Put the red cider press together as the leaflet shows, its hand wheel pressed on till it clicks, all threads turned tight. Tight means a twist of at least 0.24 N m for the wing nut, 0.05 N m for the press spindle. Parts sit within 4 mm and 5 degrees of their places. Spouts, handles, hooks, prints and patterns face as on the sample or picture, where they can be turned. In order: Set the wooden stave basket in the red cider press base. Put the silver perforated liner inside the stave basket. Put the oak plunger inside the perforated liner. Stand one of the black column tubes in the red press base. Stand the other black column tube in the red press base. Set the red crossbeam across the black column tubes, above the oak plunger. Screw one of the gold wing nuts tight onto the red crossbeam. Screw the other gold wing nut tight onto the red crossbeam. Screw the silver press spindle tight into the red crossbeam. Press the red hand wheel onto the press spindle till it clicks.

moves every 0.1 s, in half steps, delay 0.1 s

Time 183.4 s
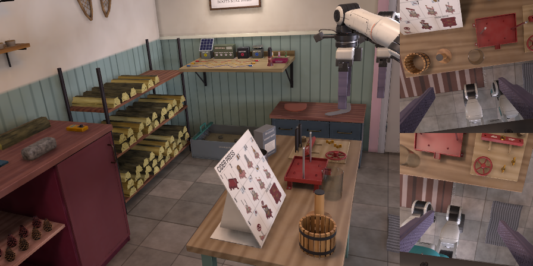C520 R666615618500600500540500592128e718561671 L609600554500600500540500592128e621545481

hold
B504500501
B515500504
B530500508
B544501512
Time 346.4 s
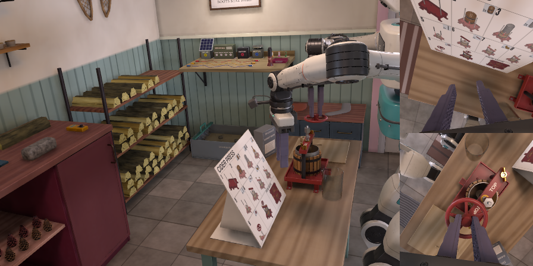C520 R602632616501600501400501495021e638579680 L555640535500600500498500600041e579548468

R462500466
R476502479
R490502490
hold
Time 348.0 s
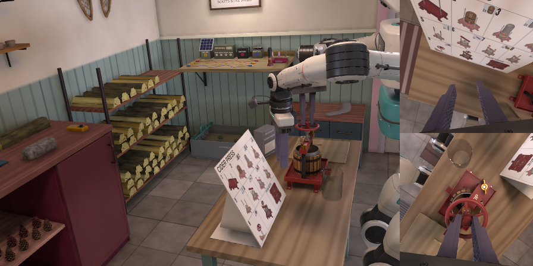C520 R593637608500600500400500495021e630581673 L555640535500600500498500600041e579548468

R500514500
R500518500
R500526500
R500536500
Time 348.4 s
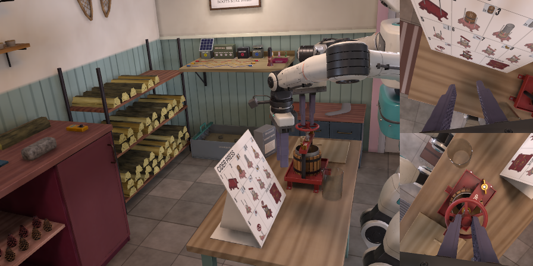C520 R593637608500600500400500495021e630581673 L555640535500600500498500600041e579548468

R500544500
R500548500
R500550500
R500548500
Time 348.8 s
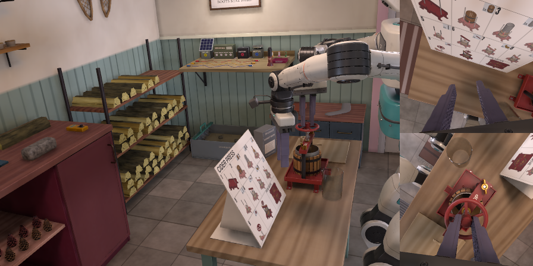C520 R593638608499600500400499495021e630582673 L555640535500600500498500600041e579548468

hold
hold
R500542500
R500534500
R500522500
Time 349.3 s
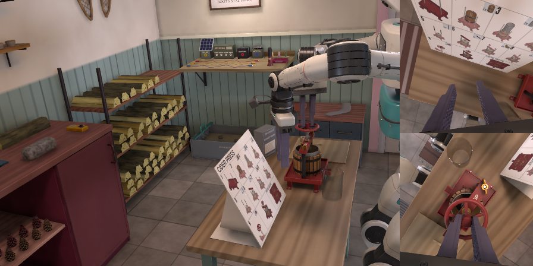C520 R593638608499600500400499495021e630582673 L555640535500600500498500600041e579548468

R500510500
R498502500
R498498500
R498496500
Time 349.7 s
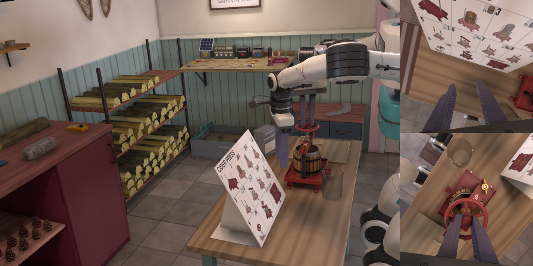C520 R593638608500600500400500495021e630582673 L555640535500600500498500600041e579548468

hold
hold
R498498500
R498500500500500500513
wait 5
R500502500
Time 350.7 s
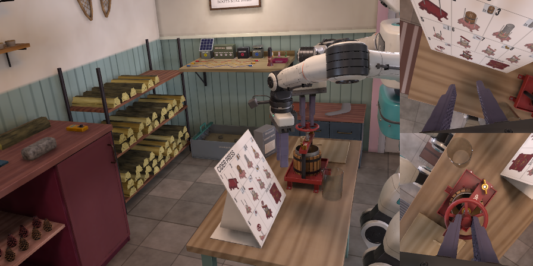C520 R593638608500600500400500495024e630582673 L555640535500600500498500600041e579548468

hold
hold
hold
R502490500
R504478503500500500540
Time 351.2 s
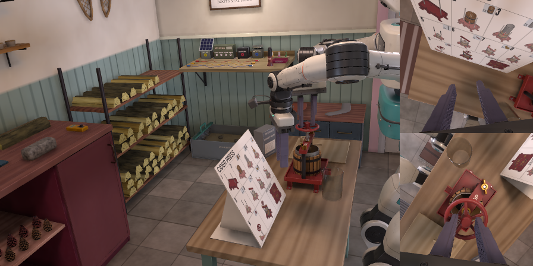C520 R593638608500600500400500495034e630582673 L555640535500600500498500600041e579548468

R509458508500500500540
R517442518500500500540e509450518
R534438535500500500540e529436537
R551446551500500498533e551434549
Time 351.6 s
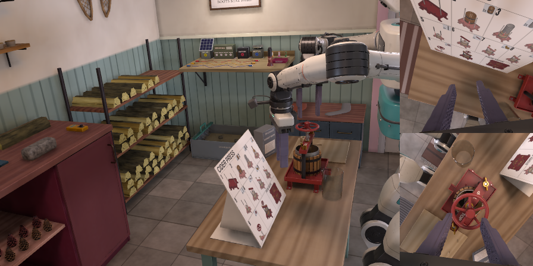C520 R596628611499600500400499495068e631576675 L555640535500600500498500600041e579548468

R556462556e561454549
R549478549
R536492536
R522498523
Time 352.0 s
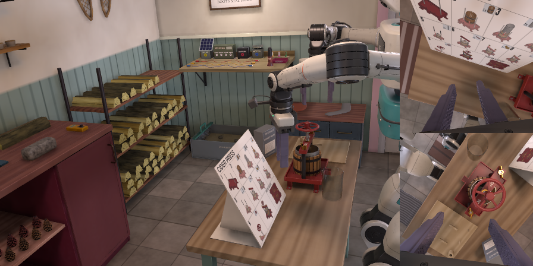C520 R607621622500600500400500495090e643567685 L555640535500600500498500600041e579548468

R510500510
R504500503500500500500
hold
hold
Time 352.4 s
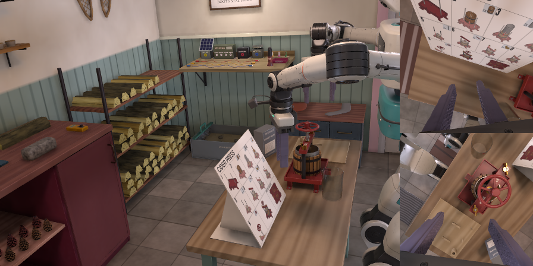C520 R609621624500600500400500495090e648567687 L555640535500600500498500600041e579548468

hold
hold
hold
hold
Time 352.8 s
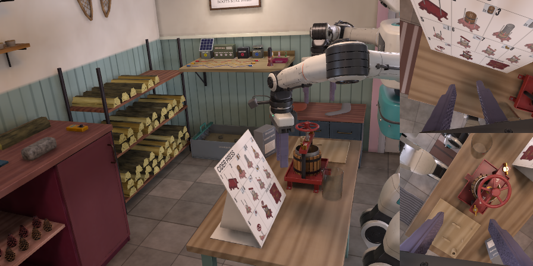C520 R609621624500600500400500495090e648567687 L555640535500600500498500600041e579548468

hold
hold
hold
hold
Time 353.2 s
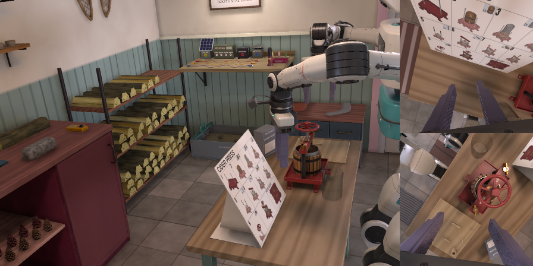C520 R609621624500600500400500495090e648567687 L555640535500600500498500600041e579548468

done
